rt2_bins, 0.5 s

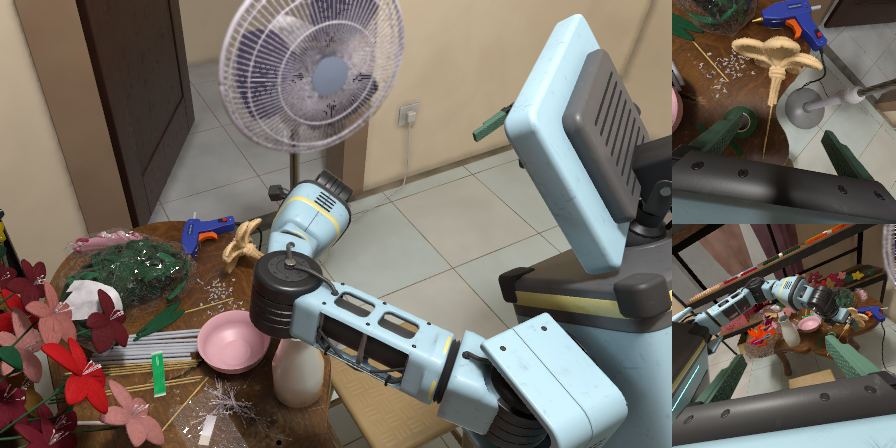R 502 -40 392, -6 94 -32, 99 1 -15, 110. L 710 279 113, 43 17 -89, 52 -85 9, 110. Camera -133 671 1011, 64 -38 -67, -48 -88 4

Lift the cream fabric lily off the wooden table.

0 128 128 128 128 128 128 0 136 146 131 149 121 137 0
